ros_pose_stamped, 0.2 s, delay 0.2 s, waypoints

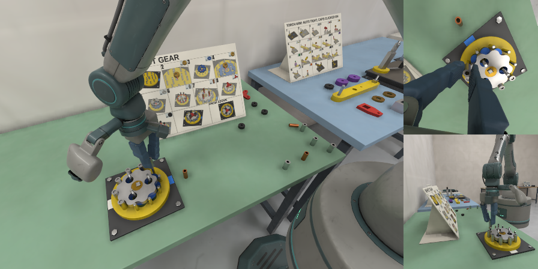R 530 288 88, 0 1 -100, -36 93 1, 15. Camera 175 368 499, 57 -45 -69, -65 -76 -4
pose: {position: {x: 0.5300, y: 0.2883, z: 0.0885}, orientation: {x: 0.181, y: -0.983, z: -0.007, w: 0.001}}
gripper: {position: 0.0146}

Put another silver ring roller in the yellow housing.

pose: {position: {x: 0.5298, y: 0.2876, z: 0.0812}, orientation: {x: 0.178, y: -0.984, z: -0.006, w: 0.001}}
gripper: {position: 0.0088}
